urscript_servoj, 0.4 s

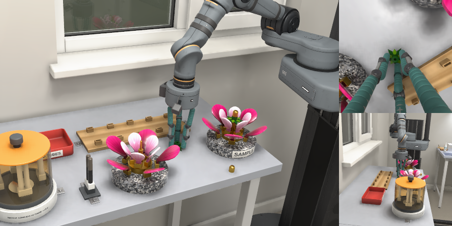R joints 56 -81 57 84 -11 44 88, 544 52 20, 1 1 -100, 97 25 1, 29. Torso joints 821. Base. Camera 950 1155 746, -28 -84 -47, -96 28 7
servoj([0.9763, -1.4058, 0.9960, 1.4718, -0.1979, 0.7717, 1.5420])
rq_move(197)
set_torso([0.821])
set_base([0.000, 0.000, 0.0000])

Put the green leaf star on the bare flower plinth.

servoj([0.9766, -1.4059, 0.9952, 1.4728, -0.1982, 0.7720, 1.5421])
rq_move(255)
